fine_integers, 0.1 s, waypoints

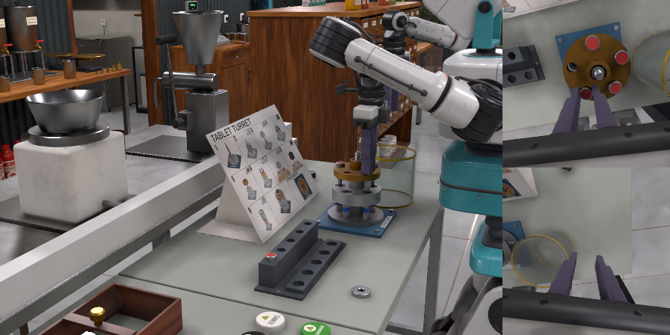R 359 -335 247, 0 0 -100, -26 -97 0, 35. L 322 22 162, 0 0 -100, -4 -100 0, 23. Base. Camera -76 1468 614, 43 -85 -29, -89 -45 -2
35939,-33493,24745,-31117,4068,-15,3520,32214,2187,16223,-31374,617,29,2310,0,0,0

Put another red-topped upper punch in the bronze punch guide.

35975,-33470,24796,-31116,4089,-59,3520,32213,2190,16170,-31398,487,27,3410,-19,4,1
